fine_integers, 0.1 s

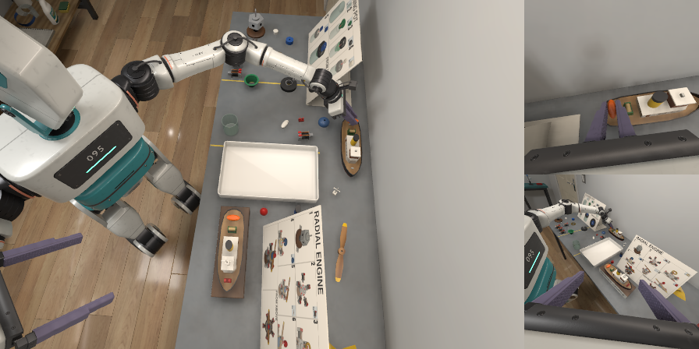R 410 -167 433, 19 73 -65, 97 -24 2, 128. L 588 721 62, 54 34 -77, 53 -85 0, 19. Base. Camera 696 -9 1004, -24 32 -92, 79 61 1
40950,-16670,43308,-19412,-15380,-9097,12800,58818,72087,6214,-26804,-7741,-9723,1864,0,0,0

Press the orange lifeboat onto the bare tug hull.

40948,-16670,43314,-19412,-15380,-9099,12800,58818,72087,5513,-26803,-7739,-9726,0,0,3,-2
